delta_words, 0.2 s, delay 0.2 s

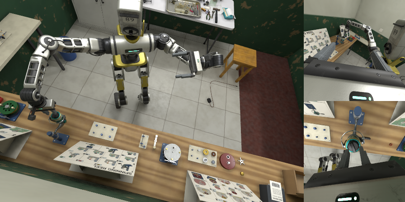R -496 909 340, 1 100 -3, -99 1 -14, 30. L 192 615 512, -98 15 -10, -13 -19 97, 110. Base. Camera 1161, 10 89 44, 99 -11 0

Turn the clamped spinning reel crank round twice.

R left 51 up 6 away 23 tipnear 14 ccw 22 tipright 4 L right 0 B500500500
